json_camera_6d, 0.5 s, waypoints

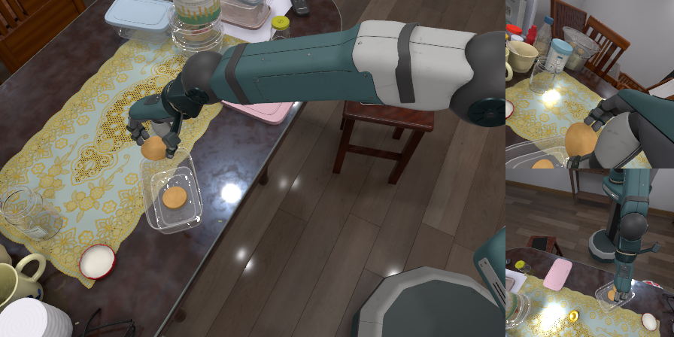R -186 -45 761, -8 61 79, -86 -44 26, 51, tips 15 14 124, 22 80 126, 4 80 125. Camera 840, -4 -51 -86
{"arm": {"position": [-0.186, -0.045, 0.761], "rotation": [-0.505, 0.659, -0.558, -0.860, -0.440, 0.258], "gripper": 0.051, "thumb": [0.015, 0.014, 0.124], "index": [0.022, 0.080, 0.126], "middle": [0.004, 0.080, 0.125]}}

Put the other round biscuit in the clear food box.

{"arm": {"position": [-0.188, 0.026, 0.859], "rotation": [-0.503, 0.658, -0.560, -0.863, -0.418, 0.283], "gripper": 0.036, "thumb": [0.016, 0.022, 0.123], "index": [0.021, 0.074, 0.125], "middle": [0.004, 0.078, 0.125]}}
